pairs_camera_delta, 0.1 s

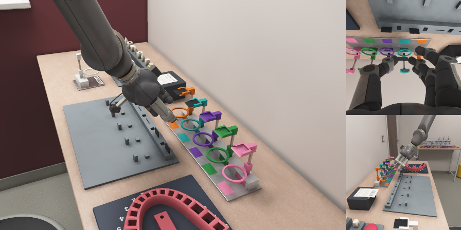R -20 -9 852, 49 51 70, -44 -55 71, 25, tips 0 -26 177, 30 39 178, 0 23 179, -30 38 178. Base. Camera 1463, 4 -83 -56

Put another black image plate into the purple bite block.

position x=+12 y=+6 z=-17 rotation rx=+4.1 ry=+4.6 rz=-7.4 grip=-14 thumb thumb_x=+0 thumb_y=+11 thumb_z=-3 index index_x=+0 index_y=+0 index_z=+0 middle middle_x=+0 middle_y=-18 middle_z=-7 ring ring_x=+0 ring_y=+0 ring_z=+0 | base forward=+0 left=+0 turn_left=+0.0
